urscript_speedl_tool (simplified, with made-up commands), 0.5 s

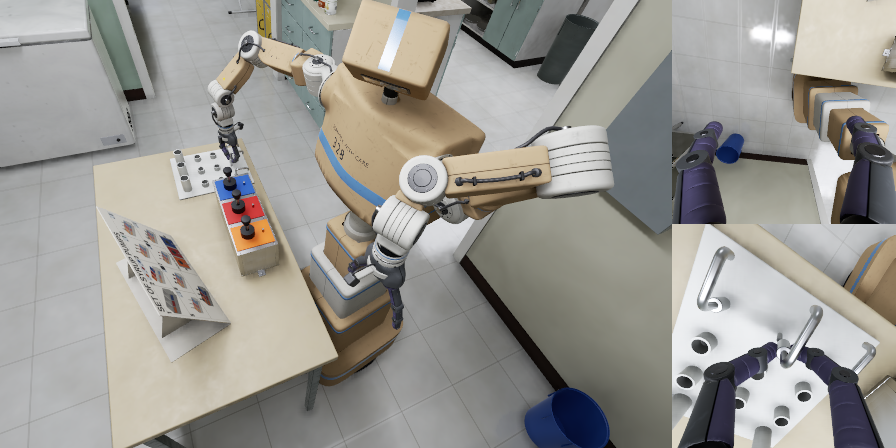R -340 1038 1156, 0 100 0, 81 0 -59, 9, tips 0 -13 145, 0 12 146. L 143 650 346, 0 100 0, -57 0 82, 126, tips 0 74 146, 0 -74 147. Base. Camera 1093, 8 78 63, 100 -10 0

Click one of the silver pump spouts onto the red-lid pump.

right: speedl(in_tool([-0.027, 0.177, -0.123, -0.04, 0.05, 0.00]), a=5)
right: rq_move(255)
right: set_thumb([0.000, 0.000, 0.000])
right: set_index([0.000, 0.000, 0.000])
left: speedl(in_tool([-0.001, 0.000, 0.000, 0.00, 0.00, 0.00]), a=5)
left: rq_move(0)
left: set_thumb([0.000, 0.000, 0.000])
left: set_index([0.000, 0.000, 0.000])
set_base([0.000, 0.000, 0.000])
